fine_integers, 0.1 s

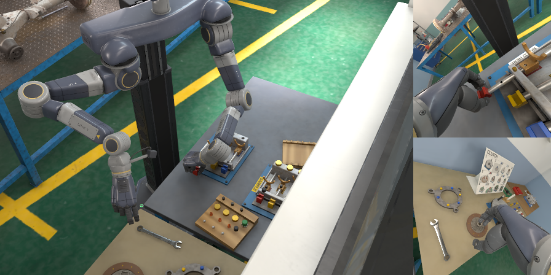R 421 -420 222, 0 0 -100, 88 -47 0, 44, tips 16 17 124, 24 76 125, 6 76 126, -10 41 66, -21 39 60. L 280 -66 33, -3 0 -100, 94 35 -3, 16, tips 15 -30 124, 24 -60 126, 6 -60 126, -9 -40 60, -21 -40 54. Base. Camera 1199 -712 1358, -56 43 -71, 62 78 -2
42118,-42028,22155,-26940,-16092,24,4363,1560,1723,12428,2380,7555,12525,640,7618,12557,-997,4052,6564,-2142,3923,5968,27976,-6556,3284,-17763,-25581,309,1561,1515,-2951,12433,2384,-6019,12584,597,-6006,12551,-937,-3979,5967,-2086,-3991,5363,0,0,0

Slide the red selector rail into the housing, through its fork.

42135,-42052,22136,-26949,-16095,33,4395,1547,1735,12428,2381,7547,12526,636,7582,12555,-1009,4046,6535,-2117,3924,5982,27463,-5430,3454,-17899,-25773,16,99,1727,-4814,11861,2215,-5033,12266,561,-5236,12242,-992,-4034,5797,-2070,-3989,5259,-3,7,4
